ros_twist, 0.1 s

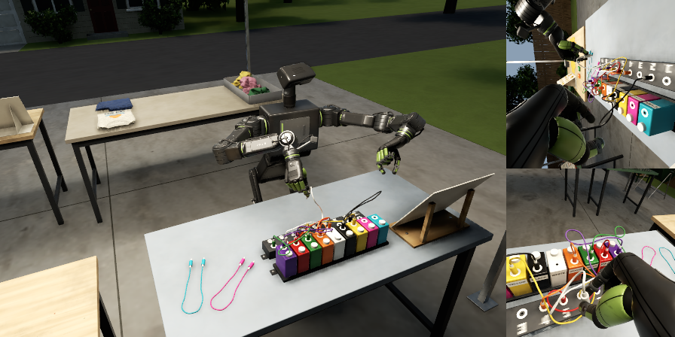R 589 -153 197, 23 36 -91, 84 -54 0, 2, tips 15 34 124, 16 57 126, 7 45 64, -10 42 57, -22 42 52. L 663 150 272, 66 -27 -70, 38 93 0, 13, tips 15 -27 124, 16 -66 125, 7 -44 74, -10 -40 66, -21 -39 59. Base. Camera 1605 -650 935, -84 23 -49, 29 96 -4

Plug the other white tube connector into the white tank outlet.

right_twist: {linear: {x: 0.050, y: 0.054, z: -0.018}, angular: {x: 0.36, y: -0.35, z: -0.38}}
right_gripper: {position: 0.001}
right_thumb: {thumb_x: 0.000, thumb_y: 0.000, thumb_z: 0.000}
right_index: {index_x: 0.000, index_y: 0.000, index_z: 0.000}
right_middle: {middle_x: 0.000, middle_y: 0.000, middle_z: 0.000}
right_ring: {ring_x: 0.000, ring_y: 0.000, ring_z: 0.000}
right_little: {little_x: 0.000, little_y: 0.000, little_z: 0.000}
left_twist: {linear: {x: 0.000, y: 0.000, z: 0.000}, angular: {x: 0.00, y: 0.00, z: 0.00}}
left_gripper: {position: 0.013}
left_thumb: {thumb_x: 0.000, thumb_y: 0.000, thumb_z: 0.000}
left_index: {index_x: 0.000, index_y: 0.000, index_z: 0.000}
left_middle: {middle_x: 0.000, middle_y: 0.000, middle_z: 0.000}
left_ring: {ring_x: 0.000, ring_y: 0.000, ring_z: 0.000}
left_little: {little_x: 0.000, little_y: 0.000, little_z: 0.000}
cmd_vel: {linear: {x: 0.000, y: 0.000}, angular: {z: 0.00}}
